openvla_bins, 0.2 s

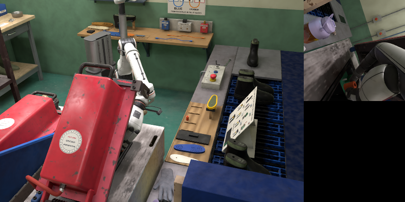R -139 214 1470, -51 83 21, 3 27 -96, 4, tips 21 48 177, 22 83 178, 9 64 89, -14 60 80, -31 59 73. Base. Camera 1947, -3 -85 -52

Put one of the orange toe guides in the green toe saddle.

98 147 111 129 138 126 0 128 128 128 128 128 128 128 128 128 128 128 128 128 128 128 128 128 128
